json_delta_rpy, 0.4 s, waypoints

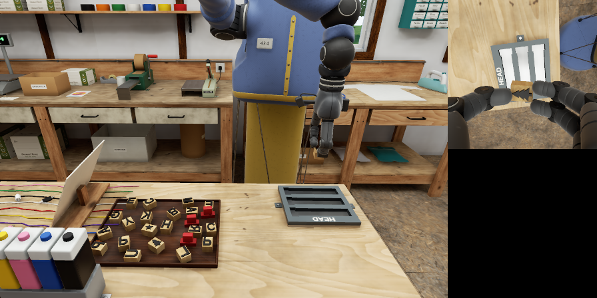R 614 179 205, -1 -1 -100, -100 -5 1, 26, tips 0 -26 159, 15 23 160, -15 23 161. Base. Camera 1360 93 554, -87 -23 -44, -25 97 0

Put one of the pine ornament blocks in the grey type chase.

{"arm": {"position": {"x": -9.7, "y": 36.7, "z": -12.0}, "rotation": {"roll": 0.5, "pitch": -0.3, "yaw": 9.4}, "grip": 0.08, "thumb": {"thumb_x": 0.0, "thumb_y": 5.5, "thumb_z": -2.8}, "index": {"index_x": 0.0, "index_y": -5.3, "index_z": -2.3}, "middle": {"middle_x": 0.0, "middle_y": -5.3, "middle_z": -2.4}}, "base": {"forward": 0.2, "left": 0.3, "turn_left": 0.0}}
